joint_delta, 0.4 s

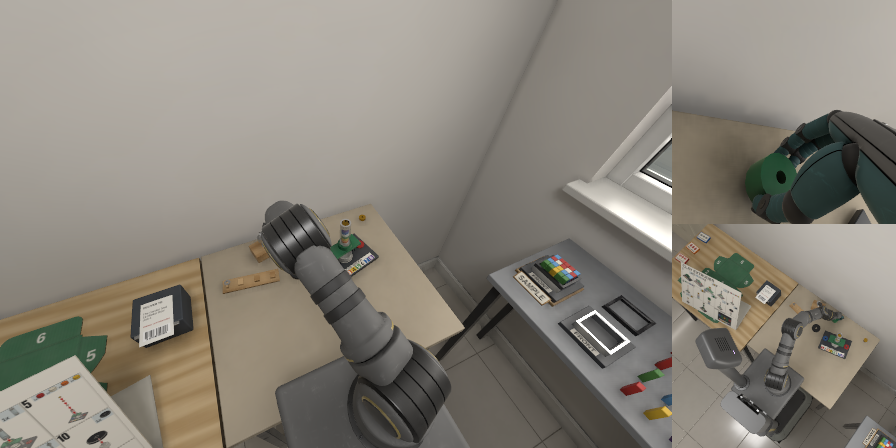R joints -21 56 -21 85 -40 21 92, 611 -18 32, 4 0 -100, 72 -69 3, 34, tips 13 16 104, 18 63 105, 3 62 105. Torso joints 579. Base. Camera 13 127 750, 62 -27 -74, -40 -92 0

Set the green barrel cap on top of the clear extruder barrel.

R524336528566520575402484t502520495i499485497m500492498 B500500500
